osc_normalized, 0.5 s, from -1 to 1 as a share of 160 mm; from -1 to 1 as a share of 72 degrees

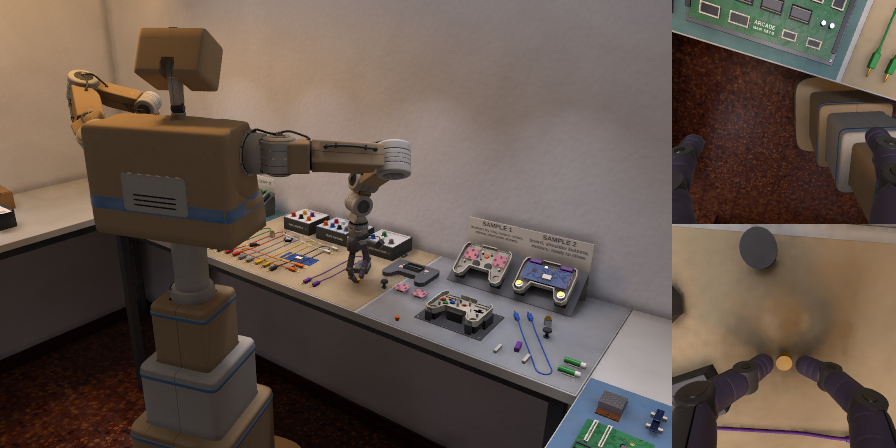R 273 -414 23, 0 0 -100, -96 30 0, 17, tips 0 -17 146, 0 17 147. L 316 314 202, 0 0 -100, 0 -100 0, 126, tips 0 75 146, 0 -74 147. Base. Camera -1263 -894 793, 88 32 -35, 34 -94 0

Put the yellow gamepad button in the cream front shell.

[0.001, 0.002, -0.017, 0.000, 0.000, 0.000, 0.87, 0.000, 0.015, -0.005, 0.000, -0.017, -0.001, 0.000, 0.000, 0.000, 0.000, 0.000, 0.000, -1.00, 0.000, 0.000, 0.000, 0.000, 0.000, 0.000, 0.000, 0.000, 0.000]
